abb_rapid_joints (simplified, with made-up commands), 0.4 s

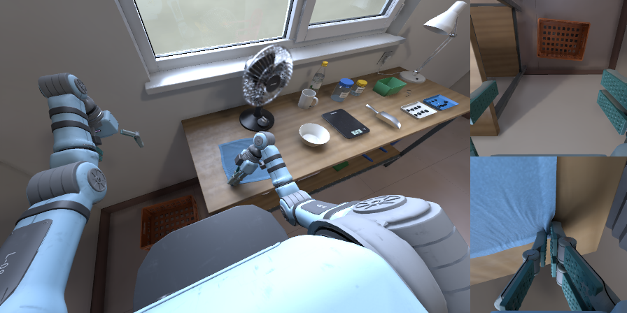R joints 20 9 90 44 -109 -61, 388 -138 24, -4 54 -84, -95 23 19, 4. L joints 70 0 45 0 -115 0, 553 212 200, 0 0 -100, 0 100 0, 120. Torso joints 339. Camera 88 -27 630, 55 -22 -80, -37 -93 0
T_ROB_R: MoveAbsJ [19.6,9.0,90.2,43.5,-108.8,-61.5], v10, fine, tool0;
T_ROB_R: g_MoveTo 3.9;
T_ROB_L: MoveAbsJ [70.4,0.0,44.7,0.0,-115.1,0.0], v10, fine, tool0;
T_ROB_L: g_MoveTo 120.0;
Set_torso [339.0];

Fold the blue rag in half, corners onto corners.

T_ROB_R: MoveAbsJ [20.1,9.8,90.4,44.5,-108.8,-61.7], v10, fine, tool0;
T_ROB_R: g_MoveTo 0.2;
T_ROB_L: MoveAbsJ [70.6,0.0,44.0,0.0,-114.8,0.0], v10, fine, tool0;
